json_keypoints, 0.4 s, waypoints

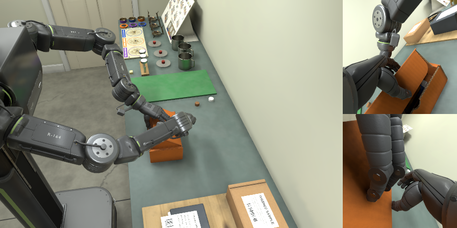R 633 -3 74, 4 17 -98, 42 89 17, 45, tips 13 10 104, 17 67 105, 3 68 105, -11 68 102, -23 70 92. L 526 -20 112, 19 -15 -97, -89 40 -24, 61, tips 12 -4 105, 17 -78 105, 3 -77 105, -11 -77 102, -23 -78 91. Base. Camera 487 -756 889, 9 72 -69, 99 -14 -2
{"right": {"points": [627.5, -23.0, 192.2, 618.9, -31.5, 68.5, 646.5, 26.4, 79.7], "thumb": [13.4, 9.8, 104.3], "index": [17.4, 67.2, 105.2], "middle": [3.2, 67.7, 104.9], "ring": [-10.6, 68.4, 102.0], "little": [-22.7, 69.7, 91.7]}, "left": {"points": [502.7, -2.3, 228.5, 490.1, -3.9, 102.4, 562.0, -36.3, 121.8], "thumb": [12.1, -3.7, 104.7], "index": [16.8, -78.2, 105.0], "middle": [3.3, -76.9, 105.2], "ring": [-10.7, -76.9, 102.3], "little": [-23.4, -78.4, 90.5]}, "base": [0.0, 0.0, 0.000]}

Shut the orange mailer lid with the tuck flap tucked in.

{"right": {"points": [627.0, -22.8, 191.1, 618.2, -31.1, 67.3, 646.2, 27.1, 78.8], "thumb": [18.5, 9.7, 105.3], "index": [17.4, 67.4, 105.2], "middle": [3.2, 67.6, 104.9], "ring": [-10.6, 68.7, 102.0], "little": [-22.8, 69.7, 91.7]}, "left": {"points": [500.1, -4.8, 220.2, 487.8, -6.6, 95.8, 550.6, -34.7, 109.8], "thumb": [12.4, -5.9, 104.9], "index": [18.0, -75.9, 105.8], "middle": [3.3, -77.0, 105.3], "ring": [-10.7, -77.0, 102.3], "little": [-23.3, -78.5, 90.6]}, "base": [-0.1, 0.0, 0.000]}
